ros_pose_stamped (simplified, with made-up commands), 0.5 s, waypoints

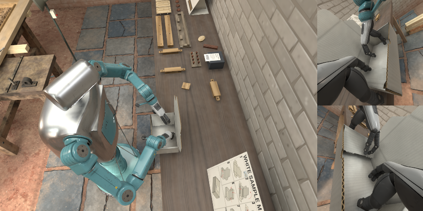R 444 -49 857, 1 1 -100, 70 72 1, 66, tips 15 5 124, 21 87 125, 4 85 125. L 419 106 886, 9 3 -100, -68 73 -4, 84, tips 15 -1 124, 21 -96 127, 4 -105 125. Base. Camera 443 -566 2058, -2 55 -83, 100 -5 -6
right_pose: {position: {x: 0.4445, y: -0.0490, z: 0.8566}, orientation: {x: 0.375, y: 0.927, z: 0.005, w: 0.004}}
right_gripper: {position: 0.0655}
right_thumb: {thumb_x: 0.0151, thumb_y: 0.0053, thumb_z: 0.1236}
right_index: {index_x: 0.0209, index_y: 0.0866, index_z: 0.1252}
right_middle: {middle_x: 0.0043, middle_y: 0.0851, middle_z: 0.1248}
left_pose: {position: {x: 0.4193, y: 0.1057, z: 0.8855}, orientation: {x: -0.367, y: 0.929, z: -0.004, w: 0.049}}
left_gripper: {position: 0.0841}
left_thumb: {thumb_x: 0.0151, thumb_y: -0.0012, thumb_z: 0.1243}
left_index: {index_x: 0.0211, index_y: -0.0955, index_z: 0.1272}
left_middle: {middle_x: 0.0045, middle_y: -0.1050, middle_z: 0.1250}
base: {forward: 0.0000, left: 0.0000, turn_left: 0.000}

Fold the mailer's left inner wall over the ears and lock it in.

right_pose: {position: {x: 0.4438, y: -0.0509, z: 0.8469}, orientation: {x: 0.375, y: 0.927, z: 0.004, w: 0.004}}
right_gripper: {position: 0.0643}
right_thumb: {thumb_x: 0.0149, thumb_y: 0.0074, thumb_z: 0.1240}
right_index: {index_x: 0.0209, index_y: 0.0868, index_z: 0.1253}
right_middle: {middle_x: 0.0041, middle_y: 0.0872, middle_z: 0.1256}
left_pose: {position: {x: 0.4279, y: 0.1036, z: 0.8822}, orientation: {x: -0.273, y: 0.951, z: 0.015, w: 0.142}}
left_gripper: {position: 0.0793}
left_thumb: {thumb_x: 0.0151, thumb_y: -0.0107, thumb_z: 0.1244}
left_index: {index_x: 0.0210, index_y: -0.1035, index_z: 0.1252}
left_middle: {middle_x: 0.0042, middle_y: -0.1049, middle_z: 0.1252}
